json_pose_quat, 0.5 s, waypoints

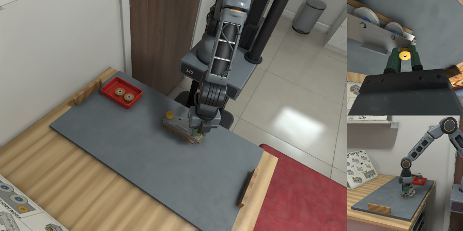R 473 147 74, 0 0 -100, -59 81 0, 25. Camera 948 244 726, -57 -25 -78, -52 84 12
{"arm": {"position": [0.473, 0.147, 0.074], "rotation": [0.002, -0.311, 0.950, -0.001], "gripper": 0.025}}

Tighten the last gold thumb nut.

{"arm": {"position": [0.473, 0.148, 0.074], "rotation": [0.003, 0.240, 0.971, -0.001], "gripper": 0.000}}
